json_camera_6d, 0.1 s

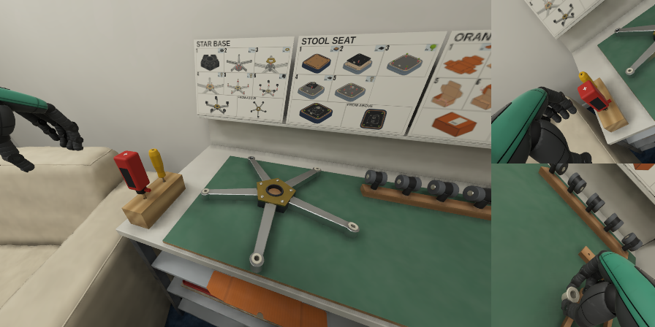R 654 282 275, 0 81 58, 6 -58 81, 4, tips 15 32 124, 16 58 125, 6 44 70, -10 40 62, -21 39 56. L -364 -20 308, 1 84 53, -20 52 -83, 62, tips 15 -8 124, 21 -85 126, 4 -85 125, -12 -86 122, -27 -88 109. Base. Head 0 20. Camera 433, 0 -84 -54
{"right": {"position": [0.654, 0.282, 0.275], "rotation": [-0.998, -0.032, 0.045, 0.055, -0.584, 0.810], "gripper": 0.004, "thumb": [0.015, 0.032, 0.124], "index": [0.016, 0.058, 0.125], "middle": [0.006, 0.044, 0.070], "ring": [-0.010, 0.040, 0.062], "little": [-0.021, 0.039, 0.056]}, "left": {"position": [-0.364, -0.020, 0.308], "rotation": [0.979, 0.103, -0.173, -0.201, 0.525, -0.827], "gripper": 0.062, "thumb": [0.015, -0.008, 0.124], "index": [0.021, -0.085, 0.126], "middle": [0.004, -0.085, 0.125], "ring": [-0.012, -0.086, 0.122], "little": [-0.027, -0.088, 0.109]}, "base": [0.000, 0.000, 0.000], "head": [0.001, 0.352]}

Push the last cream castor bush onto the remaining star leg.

{"right": {"position": [0.654, 0.268, 0.266], "rotation": [-0.998, -0.033, 0.045, 0.056, -0.584, 0.810], "gripper": 0.000, "thumb": [0.016, 0.039, 0.122], "index": [0.017, 0.050, 0.123], "middle": [0.006, 0.044, 0.067], "ring": [-0.010, 0.040, 0.059], "little": [-0.021, 0.039, 0.055]}, "left": {"position": [-0.364, -0.020, 0.308], "rotation": [0.979, 0.103, -0.173, -0.201, 0.525, -0.827], "gripper": 0.062, "thumb": [0.015, -0.008, 0.124], "index": [0.021, -0.085, 0.126], "middle": [0.004, -0.085, 0.125], "ring": [-0.012, -0.086, 0.122], "little": [-0.027, -0.087, 0.109]}, "base": [0.000, 0.000, 0.000], "head": [0.002, 0.352]}
